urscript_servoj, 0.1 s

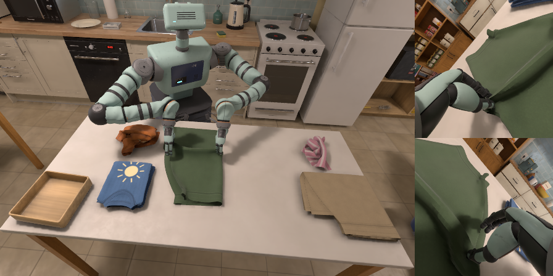R joints 63 69 -62 140 89 -132 161, 422 -234 858, 0 0 -100, 84 -55 0, 46, tips 13 10 105, 18 69 105, 3 69 106. L joints 84 33 -69 96 72 -77 74, 544 -43 867, 0 0 -100, -84 54 0, 0, tips 13 -32 106, 18 -44 106, 3 -45 106. Torso joints 187. Base. Camera 1108 -432 1610, -62 36 -70, 48 88 2
servoj([1.0947, 1.1961, -1.0755, 2.4416, 1.5572, -2.3064, 2.8185]) # right
rq_move(109) # right
set_thumb([0.013, 0.010, 0.105]) # right
set_index([0.018, 0.069, 0.105]) # right
set_middle([0.003, 0.069, 0.106]) # right
servoj([1.4671, 0.5786, -1.2068, 1.6744, 1.2556, -1.3521, 1.2837]) # left
rq_move(254) # left
set_thumb([0.013, -0.032, 0.106]) # left
set_index([0.018, -0.044, 0.106]) # left
set_middle([0.003, -0.045, 0.106]) # left
set_torso([0.187])
set_base([0.000, 0.000, 0.0000])

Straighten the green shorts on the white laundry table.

servoj([1.1003, 1.2272, -1.0573, 2.4557, 1.5747, -2.2919, 2.8005]) # right
rq_move(108) # right
set_index([0.017, 0.070, 0.105]) # right
set_middle([0.004, 0.069, 0.105]) # right
rq_move(255) # left
set_thumb([0.018, -0.070, 0.084]) # left
set_index([0.015, -0.018, 0.092]) # left
set_middle([0.004, -0.033, 0.099]) # left
